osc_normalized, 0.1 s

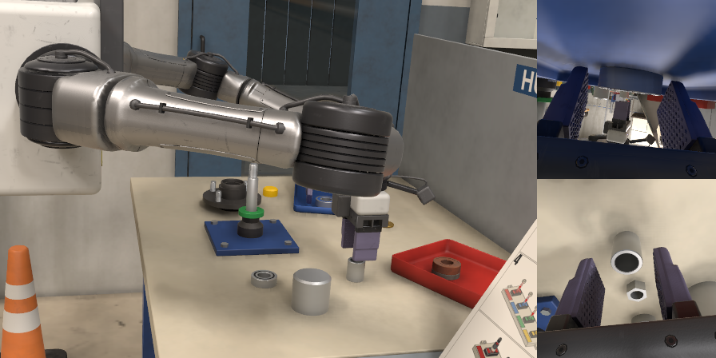R 497 -164 58, 1 0 -100, 0 -100 0, 45. L 561 202 26, -21 -71 -67, 96 -28 0, 63. Base. Camera 89 -1163 471, 23 93 -28, 97 -23 6

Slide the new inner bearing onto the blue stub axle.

[0.000, 0.000, 0.000, 0.000, 0.000, 0.000, 0.03, 0.000, 0.000, 0.000, 0.000, 0.000, 0.000, 0.52, 0.000, 0.000, 0.000]
